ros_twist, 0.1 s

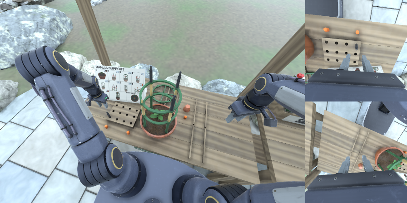R 391 -257 403, 0 0 -100, -43 90 0, 38. L 395 472 201, -1 0 -100, 0 100 0, 36. Base. Camera 43 21 900, 56 16 -81, 28 -96 0

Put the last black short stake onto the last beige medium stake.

right_twist: {linear: {x: 0.000, y: 0.000, z: 0.000}, angular: {x: 0.00, y: 0.00, z: 0.00}}
right_gripper: {position: 0.038}
left_twist: {linear: {x: -0.003, y: -0.004, z: -0.184}, angular: {x: 0.00, y: 0.00, z: 0.00}}
left_gripper: {position: 0.036}
cmd_vel: {linear: {x: 0.000, y: 0.000}, angular: {z: 0.00}}
